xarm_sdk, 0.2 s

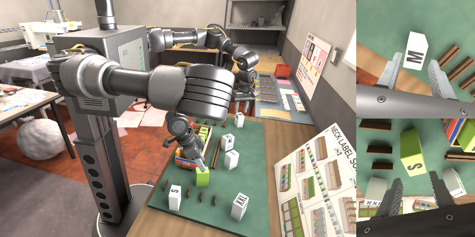R 432 -157 127, 44 10 -90, -23 97 -1, 42. L 608 325 117, 0 0 -100, -96 -29 0, 42. Base. Camera 462 -705 648, -18 84 -51, 98 21 -1
right.set_servo_cartesian([432.1, -157.1, 126.7, -179.6, 26.5, -166.5])
right.set_gripper_position(326)
left.set_servo_cartesian([608.5, 325.3, 117.4, 179.9, -0.1, -73.1])
left.set_gripper_position(326)
base.move(0.0, 0.0, 0.0)

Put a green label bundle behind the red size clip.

right.set_servo_cartesian([432.7, -156.2, 119.6, -180.1, 28.0, -164.1])
left.set_servo_cartesian([607.6, 325.9, 117.8, 180.3, 0.0, -73.1])
base.move(0.1, 0.0, 0.0)
